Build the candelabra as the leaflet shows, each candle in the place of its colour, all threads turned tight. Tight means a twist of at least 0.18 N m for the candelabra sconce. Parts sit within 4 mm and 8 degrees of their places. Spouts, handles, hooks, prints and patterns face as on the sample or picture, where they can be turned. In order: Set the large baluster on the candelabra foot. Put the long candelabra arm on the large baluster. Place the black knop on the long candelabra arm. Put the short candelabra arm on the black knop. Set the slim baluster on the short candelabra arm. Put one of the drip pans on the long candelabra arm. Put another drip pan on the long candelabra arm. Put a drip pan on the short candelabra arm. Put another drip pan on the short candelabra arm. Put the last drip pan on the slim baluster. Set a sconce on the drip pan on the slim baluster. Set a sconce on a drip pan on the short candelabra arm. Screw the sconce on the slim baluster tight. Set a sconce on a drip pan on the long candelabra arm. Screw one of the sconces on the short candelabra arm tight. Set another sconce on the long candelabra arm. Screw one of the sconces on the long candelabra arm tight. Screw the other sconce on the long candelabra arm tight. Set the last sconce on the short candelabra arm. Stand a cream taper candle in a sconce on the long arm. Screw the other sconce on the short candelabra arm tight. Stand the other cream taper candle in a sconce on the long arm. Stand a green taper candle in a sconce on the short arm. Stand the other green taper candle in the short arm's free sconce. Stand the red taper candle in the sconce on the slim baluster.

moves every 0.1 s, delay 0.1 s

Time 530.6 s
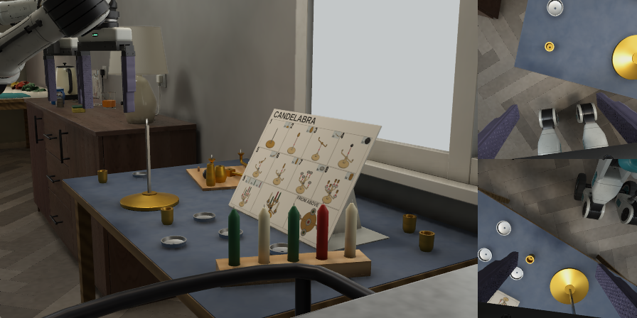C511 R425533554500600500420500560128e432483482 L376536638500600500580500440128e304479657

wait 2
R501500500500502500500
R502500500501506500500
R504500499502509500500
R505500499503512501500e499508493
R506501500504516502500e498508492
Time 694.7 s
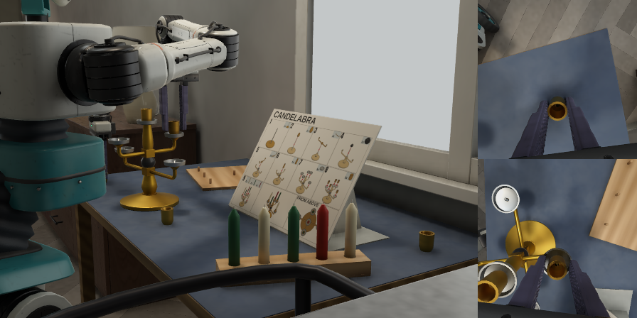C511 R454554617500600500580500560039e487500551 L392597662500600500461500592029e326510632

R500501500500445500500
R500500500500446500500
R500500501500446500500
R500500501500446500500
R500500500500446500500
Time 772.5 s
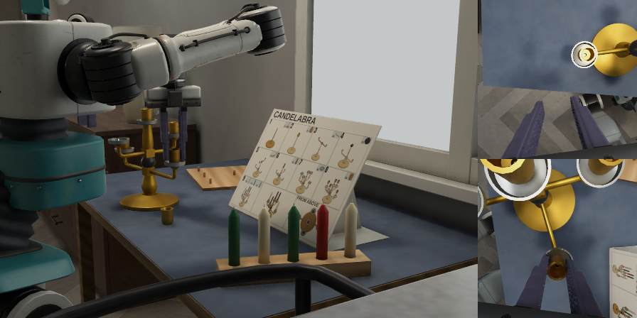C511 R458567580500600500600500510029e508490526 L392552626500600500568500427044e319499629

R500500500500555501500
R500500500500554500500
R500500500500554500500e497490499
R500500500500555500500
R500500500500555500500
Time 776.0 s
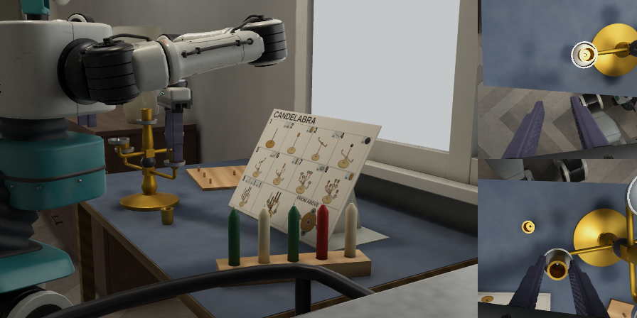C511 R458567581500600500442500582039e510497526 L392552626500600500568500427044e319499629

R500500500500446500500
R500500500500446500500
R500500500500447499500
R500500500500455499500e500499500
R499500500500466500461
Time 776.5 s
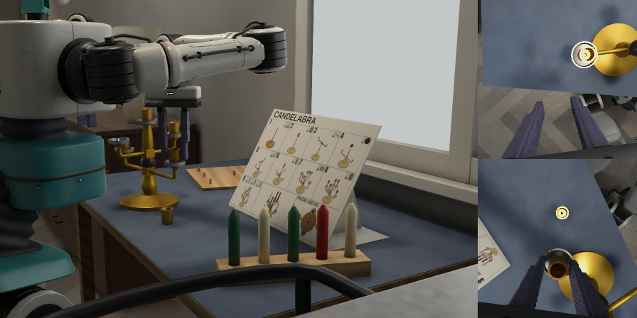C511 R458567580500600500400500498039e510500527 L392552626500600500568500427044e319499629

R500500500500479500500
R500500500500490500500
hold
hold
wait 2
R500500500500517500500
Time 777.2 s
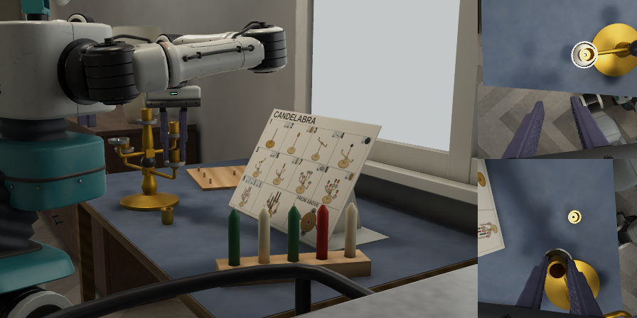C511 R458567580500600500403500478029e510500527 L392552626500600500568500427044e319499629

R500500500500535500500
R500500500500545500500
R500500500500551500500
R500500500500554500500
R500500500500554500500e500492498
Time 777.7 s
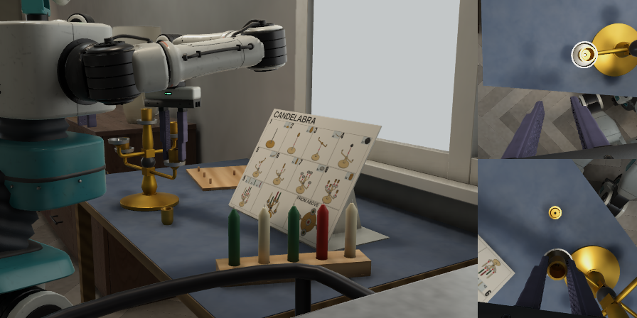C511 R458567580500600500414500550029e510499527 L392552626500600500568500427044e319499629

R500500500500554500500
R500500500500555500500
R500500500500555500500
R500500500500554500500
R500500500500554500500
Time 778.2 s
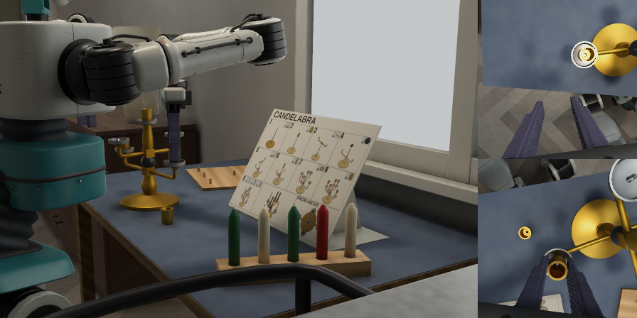C511 R458567580500600500500500600029e510496526 L392552626500600500568500427044e319499629

R500500500500555500500e499492499
R500500500500555500500
R500500500500552500500
R500500500500539500500
R500500500500525500500
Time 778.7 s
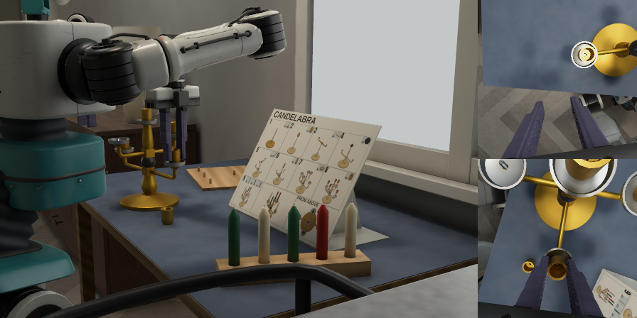C511 R458567580500600500584500554029e509493526 L392552626500600500568500427044e319499629

R500500500500519500500
R500500500500518500500
R500500500500518500500e499494499
R500500500500519500500
R500500500500527500500
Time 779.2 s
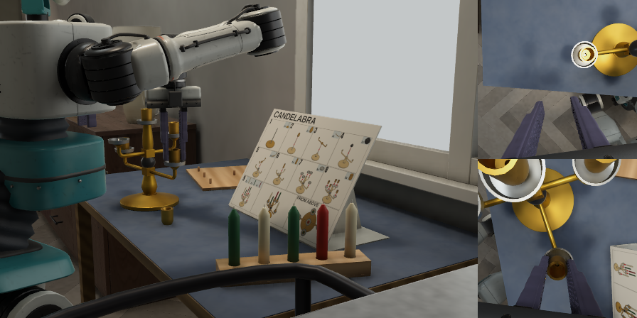C511 R458567580500600500598500520029e509491526 L392552626500600500568500427044e319499629

R500500500500534500500
R500500500500533500500
R500500500500529500500
R500500500500526500500
R500500500500526500500
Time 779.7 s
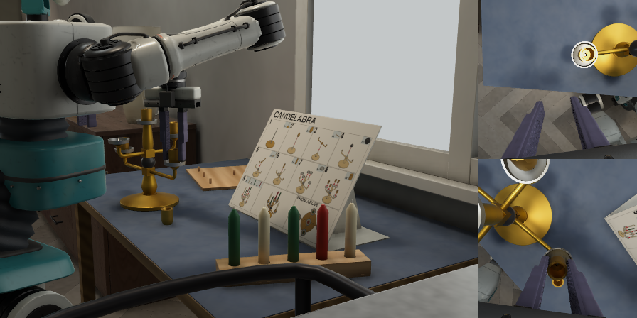C511 R458567580500600500593500463029e508489526 L392552626500600500568500427044e319499629

R500500500500526500500
R500500500500526500500
R500500500500526500500e498493499
R500500500500525500500
R500500500500519500500
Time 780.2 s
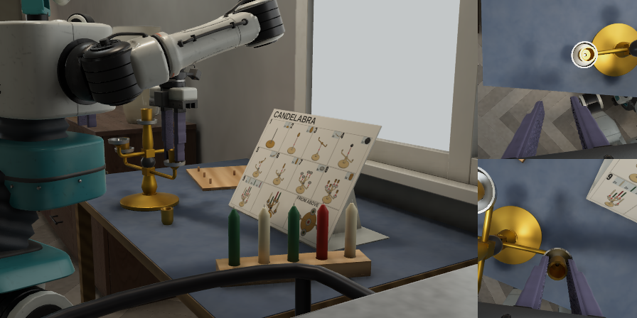C511 R458567580500600500564500424029e507486526 L392552626500600500568500427044e319499629

R500500500500512500500
R500500500500509500500
R500500500500508500500
R500500500500509500500
R500500500500499500500
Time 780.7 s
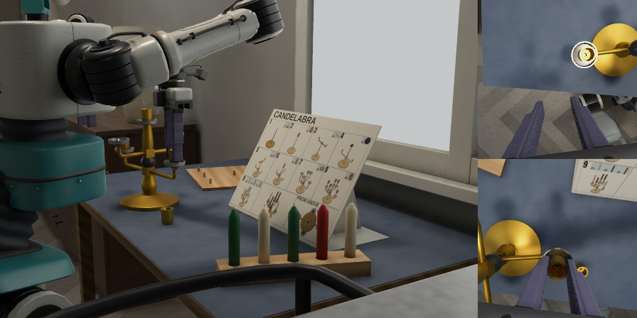C511 R458567580500600500546500411028e507485525 L392552626500600500568500427044e319499629

hold
hold
hold
hold
R500500500500503500500
R500500500500507500500
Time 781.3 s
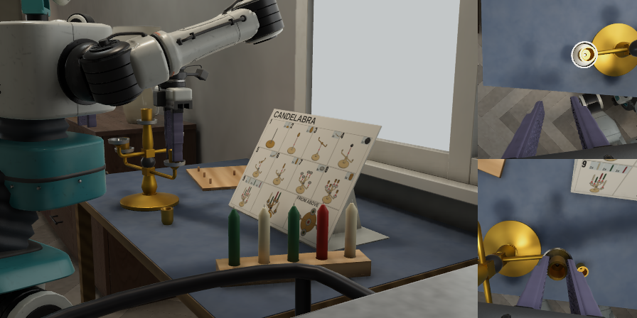C511 R458567580500600500547500412028e507486525 L392552626500600500568500427044e319499629

R500500500500507499500
hold
hold
R500500500500501500516
hold
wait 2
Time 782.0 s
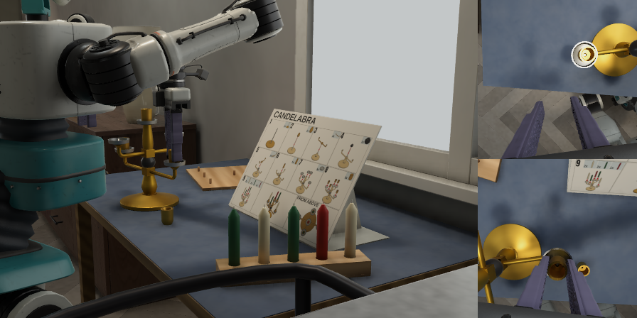C511 R458567580500600500542500409028e507485526 L392552626500600500568500427044e319499629

hold
hold
R500498500 L501499499
R500487500 L506497493
R501475499 L512494486500498500500
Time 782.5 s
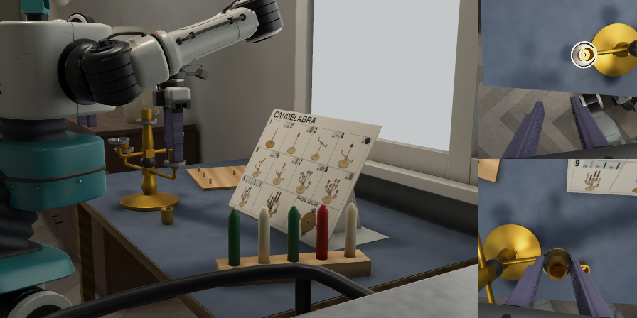C511 R458565580500600500542500409044e507484525 L393551625500600500568500427044e320499630

R505472495 L519491480500490500500
R510475489500499500500 L524489475500482500500
R520478480501495498500 L529489470500474500500
R529480471502491496500 L531489466500468500500e538479503
R534484467502489496500 L531490466500465500500e538478500
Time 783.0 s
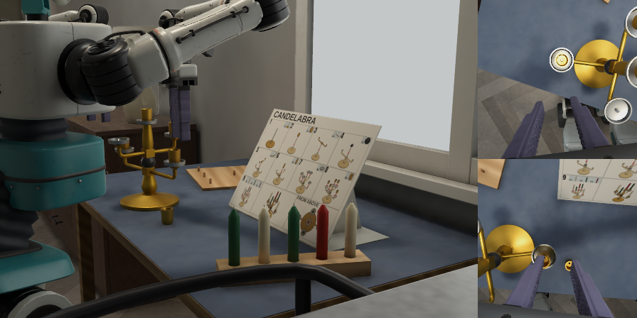C511 R466551572503600502548500412044e511479512 L407546610500600501591501458044e337491633

R536488465503488495500 L530492468499464499500e537481497
R537491465503486494500 L529495469499463499500e536481494
R537493465503485494500 L528495470500463499500
R537495465504485494500 L527497471500463500500
R536496466505484494492 L527500472499463499500
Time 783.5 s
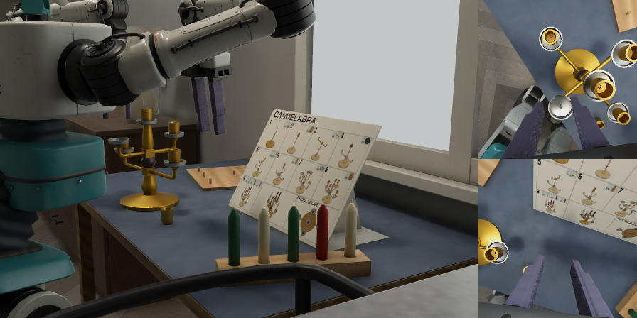C511 R487546553511599512570501428044e518486481 L423543593499600501597501526044e358480629

R535497467505484495500 L526502472499464499500
R534498467505484495500 L525503472500464500500e531483484
R534499467505484495500 L525505473500464499500e530483481
R533500468505484496500 L525508473500463499500
R532501469506484496500 L524512474500463499500
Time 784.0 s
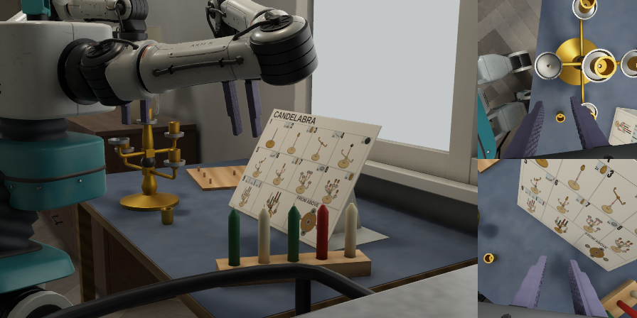C511 R506545534514595527588501453036e512505447 L438545578500600500557500582044e376472620

R533502469507484496500 L524516475500464499500
R532503468506484497500e467536463 L523520476500464499500
R532503467506484497500e469534473 L522524477499464500500
R533504467507484497500e472529481 L520530479499464500500
R534506466507484498500e475522484 L517536481500464499500
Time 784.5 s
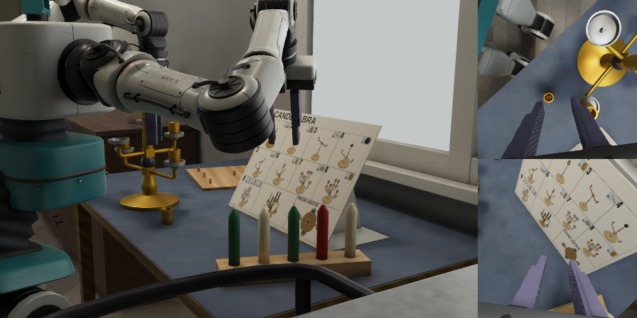C511 R524547517507590544598500482036e494524428 L450558565499600500491500600044e393471608

R534508465506484499500e483516491 L514541485500465499500
R533510465505486499500e490511496 L511543489500467499500
R532512467505487499500e495506498 L507541493500474499500
R531515468505488499500e499502500 L504537495500482499500
R527519472503491499500e501500501 L502529498500490499500
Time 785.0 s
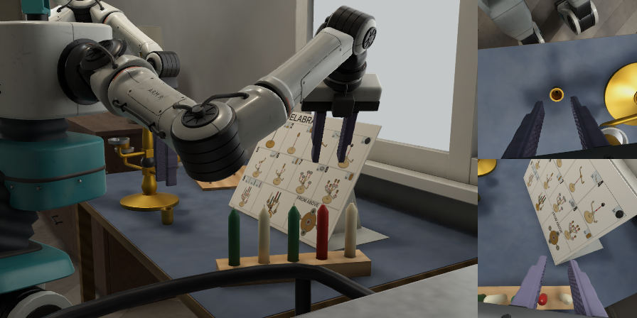C511 R542553498494583555600501509036e489530425 L455580559500600500441500581044e404477600

R521521478502494499500e501501501 L500520499
R512520487 L499510500
R506516495
R502509499
hold
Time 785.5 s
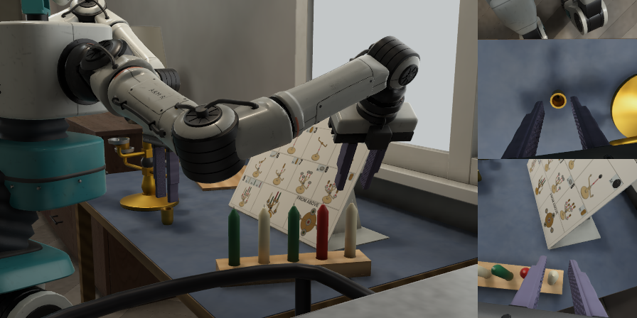C511 R548562491492582556599500514036e488530425 L455586559500600500439500579044e406479600

hold
hold
R500506501 L501506501
R500514501 L501512502
R499520501 L500517501
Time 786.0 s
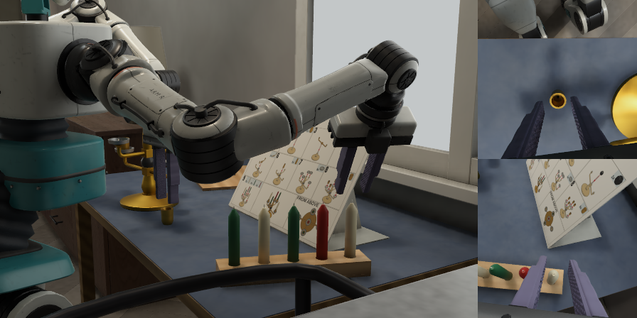C511 R548565491492583556599500514036e488531425 L456588559500600500439500579044e406481600

R499524500 L500520501
R500526500e496507499 L500518500e505516503
R501525500e497507500 L500514500500500500460e503517506
R500520500e497505500 L500509500500500500460e501513505
R500515500500500500464 L500505500500500500460e501510504
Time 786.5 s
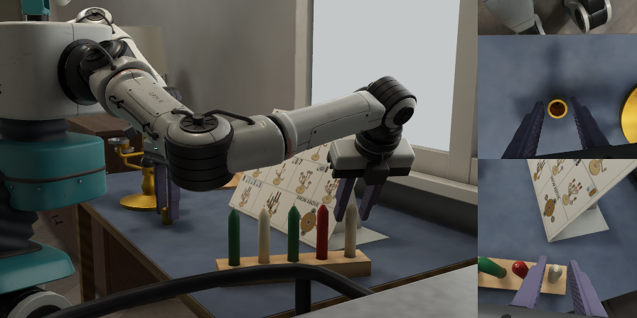C511 R548578492492583556599500514036e485533424 L456597559500600500439500579044e408489601

R500510500 L500502500
R500506500 L500501500500500500466
hold
hold
hold
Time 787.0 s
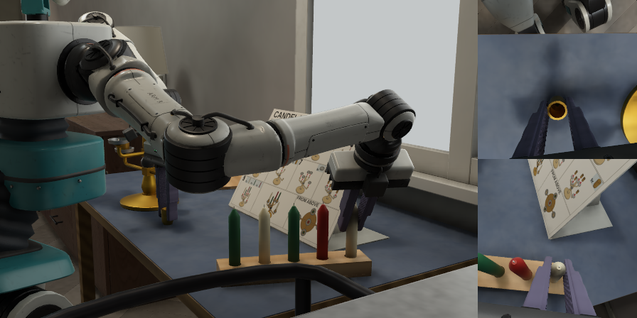C511 R548581492492582556599500514019e485534424 L456597559500600500439500579028e409490602

hold
hold
hold
L500491500
L499480501500498500500
L497471504500490500500
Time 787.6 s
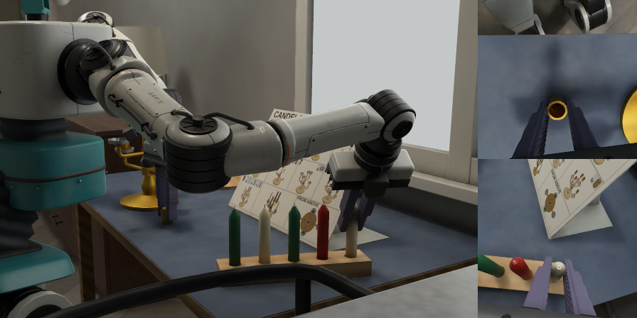C511 R548581492492583556599500514019e485534424 L455594559500600500438500579028e407487603

L494466506500481500500
L491463509500474500500
L488463512500468501500
L486466513500465501500
L485468514500464501500
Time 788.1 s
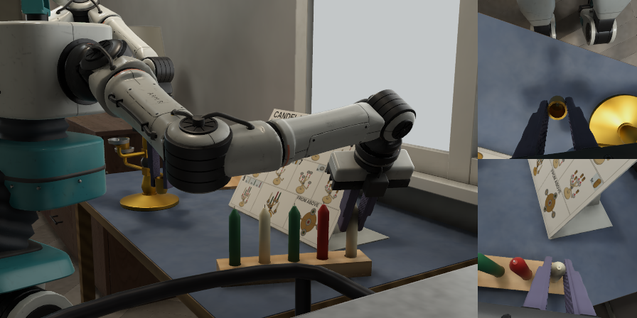C511 R548581492492583556599500514019e485534424 L451575564500600500410500543028e396472606

L484470515500464501500
L483472515500463500500
L483474516500463500500
L482474517500464501500
L481474519500464501500
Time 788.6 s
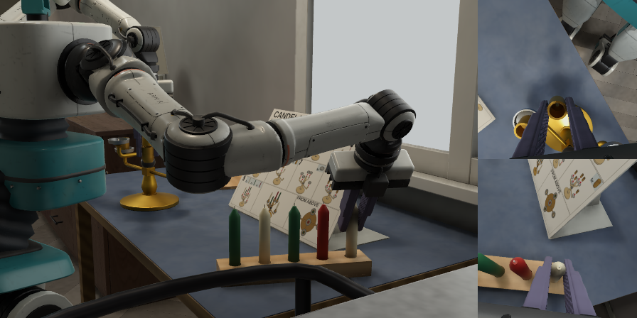C511 R548581492492582556599500514019e485534424 L441559572501600500403501474028e380459606

L479475520500464500500
L477476522500466501500e464480495
L476479523500469501500e465484495
L478487520500476501500
L482495516500484501500
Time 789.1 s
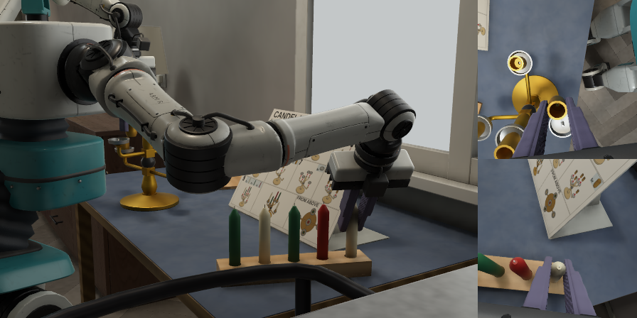C511 R548581491492582556599500514019e485534424 L429547584500600500438500421028e361450605

L489504511501492500500
L495509506501497500500
L499507502
L500503500
hold
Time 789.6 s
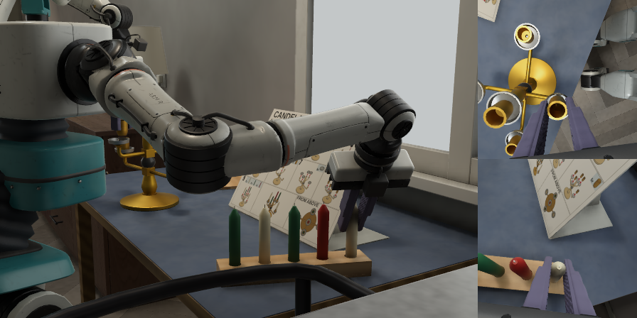C511 R548581492492583556599500514019e485534424 L424549588500600500448500415028e359450606

hold
hold
L498500502
L497501503
L496501503
L496501503
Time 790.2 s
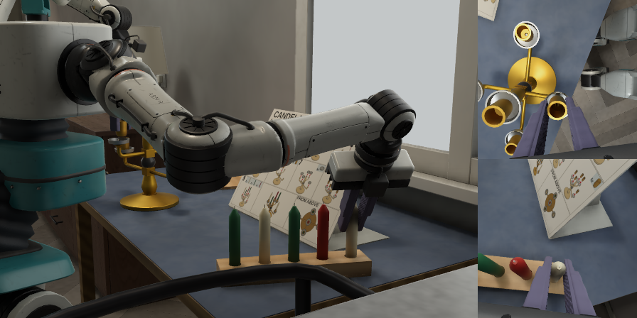C511 R548581492492583556599500514019e485534424 L423549589500600500448500415028e358450606

L496501503
L496502503
L497503502
L499504501
L500504501
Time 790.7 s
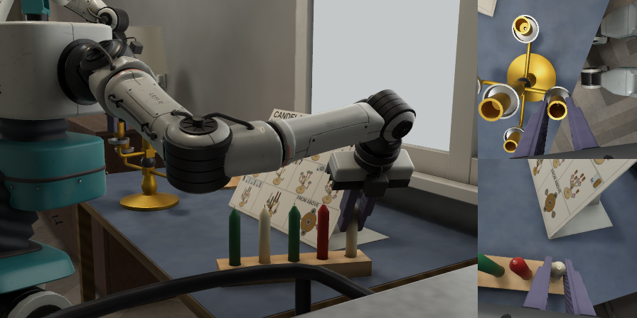C511 R548581492492583556599500514019e485534424 L422551590500600500447500415028e356451607

L500505500
L500505500
L500505500
hold
hold
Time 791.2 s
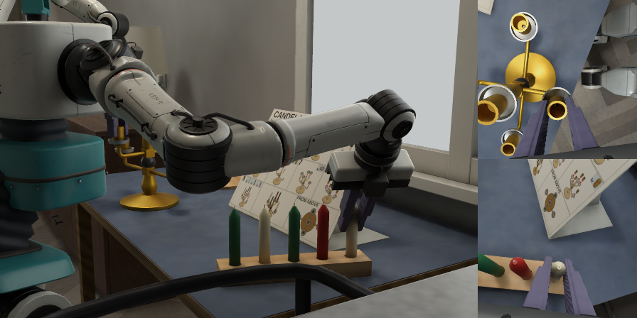C511 R548581491492583556599500514019e485534424 L421553590500600500448500415028e357451607

L500502500500512500500
L501502500500526500500
L501502500499540500500
L501502500499550500500
L501502500500554500500
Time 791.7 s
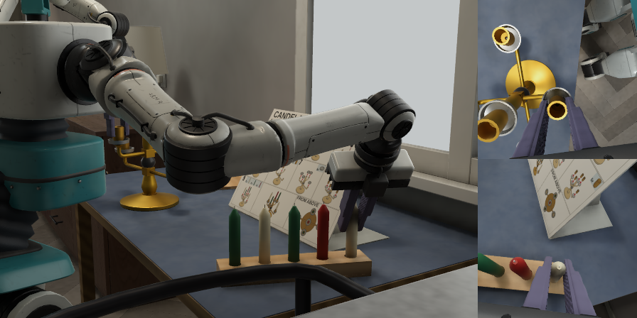C511 R548581491492583556599500514019e485534424 L422553590500600500415500447028e356457614

L501502500500555500500
L501502500500555500500
L501502500499555500500e500516513
L501502500499555500500
L501502500500555500500
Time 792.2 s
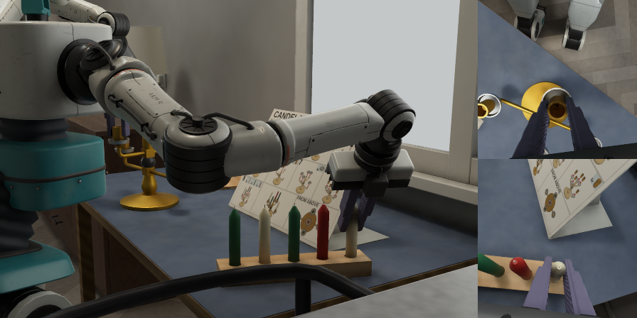C511 R548581491492583556599500514019e485534424 L422553590500600500411500546028e356466621

L500502500500555500500
L500502499500555500500
L500502499500555500500e501514508
L500502499499555500500
L500502500499555500500
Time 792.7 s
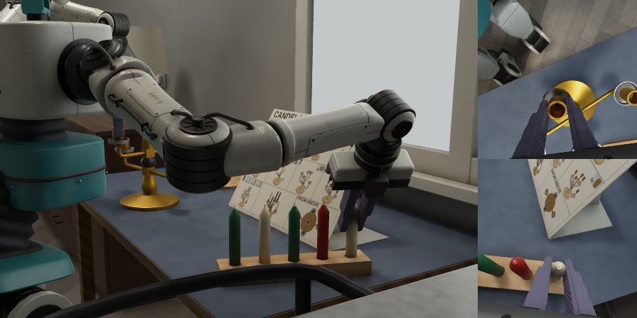C511 R548581491492583556599500514019e485534424 L422553590500600500495500600028e357474626

L499502500500555500500e501514507
L499502500500555500500
L499502500500555500500
L499502500500555500500e502512504
L499502500500555500500
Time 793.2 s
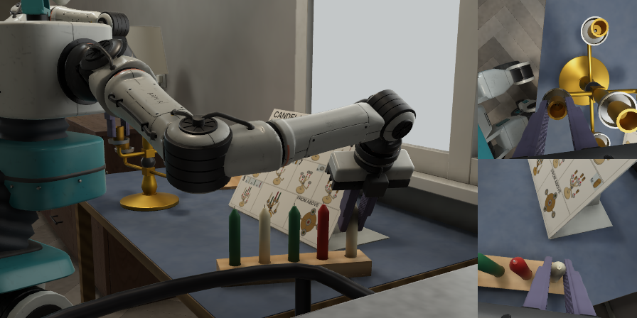C511 R548581491492583556599500514019e485534424 L422553590500600500584500555028e358481629

L499502500500555500500
L499502501500556500500e502512504
L499502501500556500500
L499502501500555500500
L500502501500555500500e502511503
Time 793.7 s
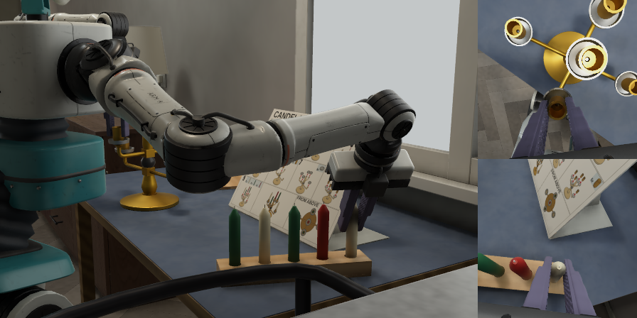C511 R548581491492583556599500514019e485534424 L422553590500600500589500455028e359488632

L500502501500555500500
L500502501500555500500
L500502501500553500500e502510502
L500502501500544500500
L500502501500533500511
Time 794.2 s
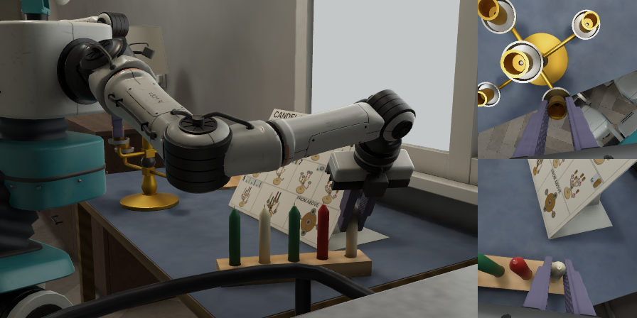C511 R548581491492583556599500514019e485534424 L421553590500600500510500400028e360493633

L500502501500520500500
hold
L501502500500489500500
L501502500500472500500
L501501500500459500500e498490498
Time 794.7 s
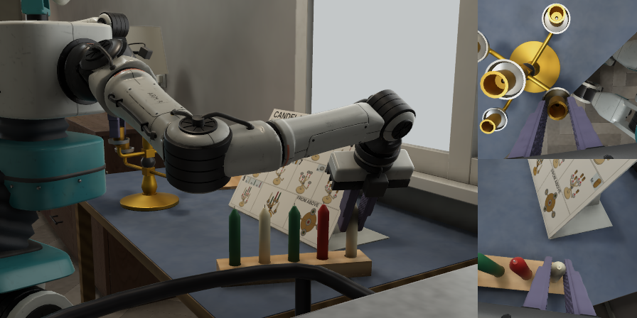C511 R548581491492583556599500514019e485534424 L422554590500600500499500400039e360494633

L500500500500450500500
L500499500500446500500
L500500500500445500500
L500500500500446500500e497488497
L500500500500446500500
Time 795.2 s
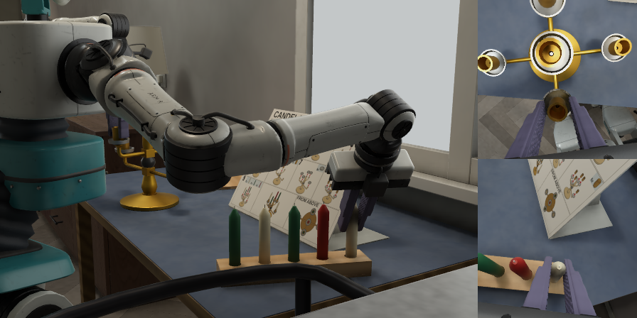C511 R548581491492583556599500514019e485534424 L422554590500600500582500443039e359488632

L500500500500445500500
L500500500500446500500e498488496
L500500500500446500500
L500500500500446500500
L500500500500446500500e497488496
